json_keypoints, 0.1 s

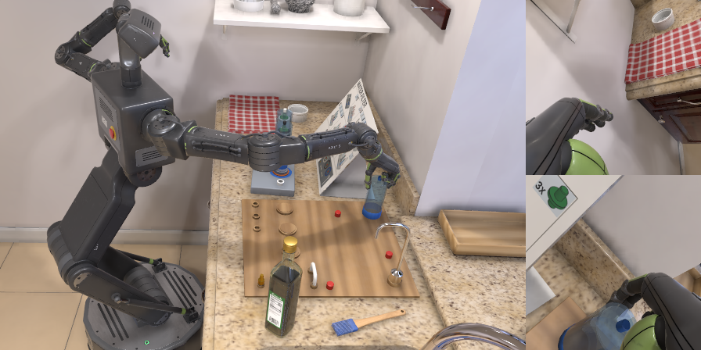R 588 -574 130, -1 1 -100, 96 -27 -1, 51, tips 15 13 124, 24 79 125, 6 80 125, -10 40 61, -21 40 55. L 260 403 251, 0 -1 -100, -100 0 0, 96, tips 15 12 123, 21 -106 124, 4 -106 125, -13 -107 122, -28 -104 102. Base. Camera -466 -1403 1022, 48 67 -57, 83 -55 7
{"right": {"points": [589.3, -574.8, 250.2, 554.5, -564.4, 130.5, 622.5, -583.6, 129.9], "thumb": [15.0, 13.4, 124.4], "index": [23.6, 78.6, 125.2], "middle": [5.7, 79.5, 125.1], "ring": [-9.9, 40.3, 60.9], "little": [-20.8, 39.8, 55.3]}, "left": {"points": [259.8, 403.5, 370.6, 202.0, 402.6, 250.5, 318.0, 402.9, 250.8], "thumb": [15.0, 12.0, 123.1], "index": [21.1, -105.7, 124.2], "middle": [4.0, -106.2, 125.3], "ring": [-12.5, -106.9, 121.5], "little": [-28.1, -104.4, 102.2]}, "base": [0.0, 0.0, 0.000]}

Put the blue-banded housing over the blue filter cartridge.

{"right": {"points": [585.5, -571.8, 283.8, 557.2, -565.2, 164.1, 611.9, -576.8, 163.6], "thumb": [18.0, 49.9, 114.3], "index": [21.8, 59.7, 121.2], "middle": [5.4, 60.6, 119.7], "ring": [-9.9, 40.8, 58.2], "little": [-21.0, 39.8, 53.5]}, "left": {"points": [259.9, 403.5, 370.7, 202.1, 402.5, 250.6, 318.1, 402.8, 250.8]}, "base": [0.2, 0.0, 0.000]}
